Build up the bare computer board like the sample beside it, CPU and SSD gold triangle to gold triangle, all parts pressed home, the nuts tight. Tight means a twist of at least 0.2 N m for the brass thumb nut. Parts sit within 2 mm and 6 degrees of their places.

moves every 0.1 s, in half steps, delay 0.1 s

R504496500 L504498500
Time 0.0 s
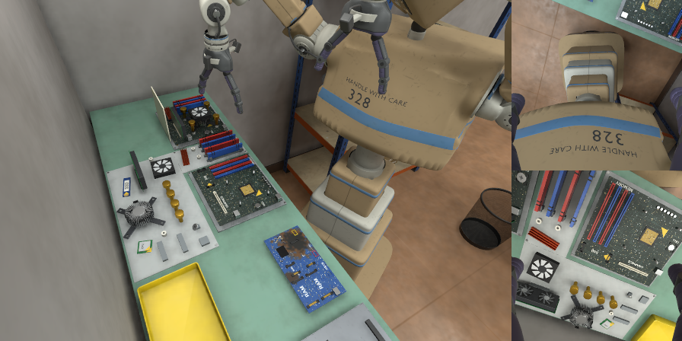C545 R478613431500600500578500438126t500426646i500574647e494536483 L552574395500600500422500562126t500575646i500426647e618525390

R504496502
R499496506500502502500
R493494511500504502500
R488490519498508504500
R483488529498512504500e506496527
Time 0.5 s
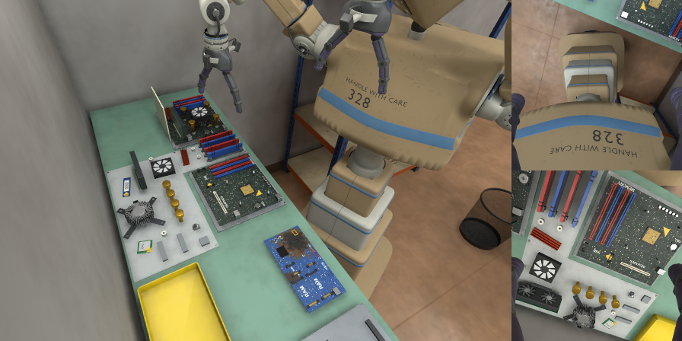C545 R477613432499600500577500437126t500426646i500574647e494536484 L552574395500600500422500562126t500575646i500426647e618525390

R479486538498514504500e509494533
R476484544495516506500e511498539
R473486552495518506500e512502547
R473488560495520506500e512504551
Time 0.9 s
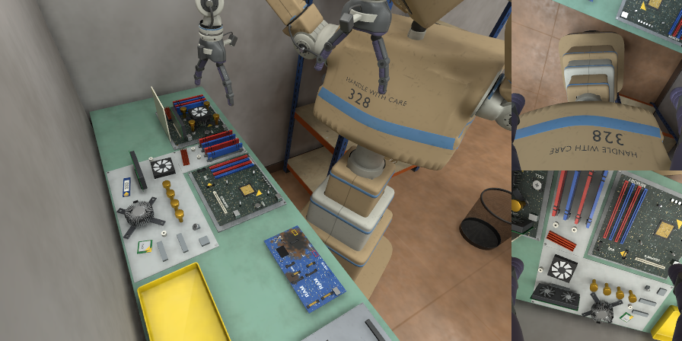C545 R472610439496600497570500429126t500426646i500574647e496536492 L552574395500600500422500562126t500575646i500426647e618525390

R474492566494522503500e513508557
R480498571492524501500e515512562
R484504571492524499500e515518563
R488510573490526497500e512526567
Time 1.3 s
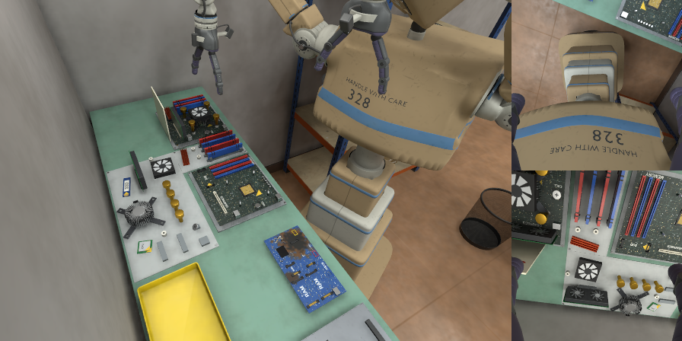C545 R466609453494600492558497419126t500426646i500574647e499538505 L552574395500600500422500562126t500575646i500426647e618526389

R494520568488524495500e512536567
R503530562489522493500e510544565
R509540555487520491500e507552561
R516546542487516489500e503556554
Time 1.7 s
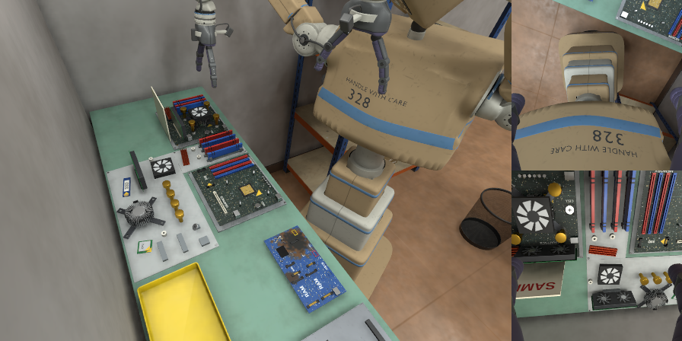C545 R464614468496599484543487410126t500426646i500574647e502546521 L552574395500600500422500562126t500575646i500426647e618526389

R524556528487512485500
R531562515485508483500e495572540
R536562499485504483500e489576531
R540560483487498483500e480578518
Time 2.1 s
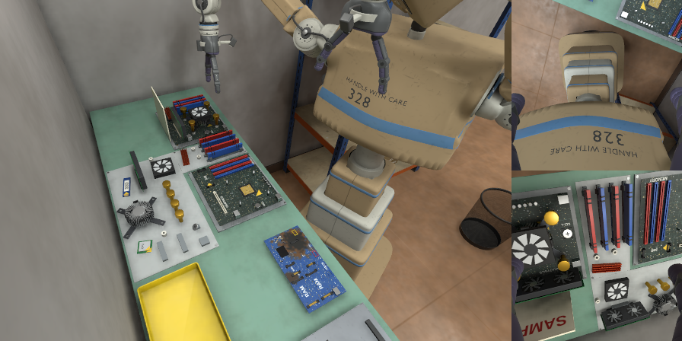C545 R468626474504596473532473409126t500426646i500574647e502560532 L552574395500600500422500562126t500575646i500426647e618526389

R543558472487492483500e477574508
R546554460489488485500e474570500
R548546452491484487500e469564487
R549538448493480489500e466554479
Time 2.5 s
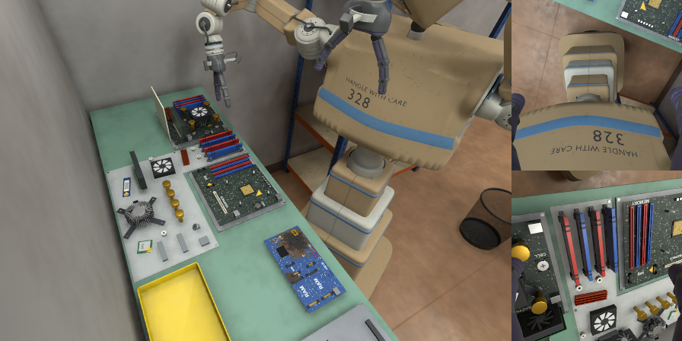C545 R477639468518592465532461414126t500426646i500574647e498575534 L552574395500600500422500562126t500575646i500426647e618526389

R547532448495478494500e465548469
R545526450498476496500e461536462
R542518453500474500500e461524459
R536512461502474504500e464512457
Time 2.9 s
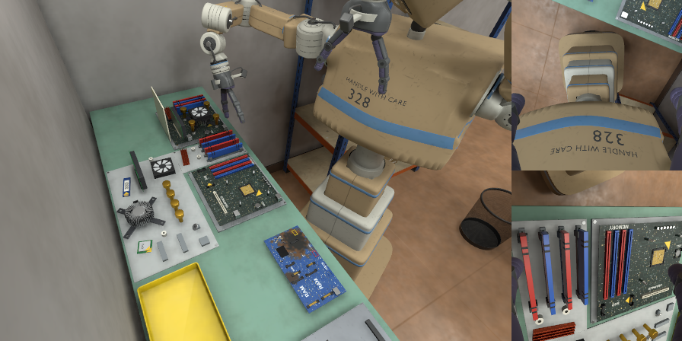C545 R487647456528589465543456421126t500426646i500574647e491585528 L552574395500600500422500562126t500575646i500426647e618525389

R529506468503474506500
R522504476505474508500
R517502483507476513500e475484460 Le494504499
R509498491511480515500e479472462
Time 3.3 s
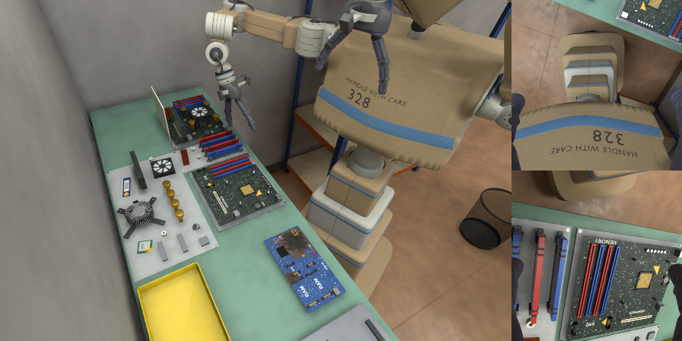C545 R492650450531591474559460430126t500426646i500574647e484587519 L552574395500600500422500562126t500575646i500426647e618525389

R500494498512480519500e481464464
R494492505512484519500e489464469
R491492509511486517500e494464477
R487488511511490517500e496464482
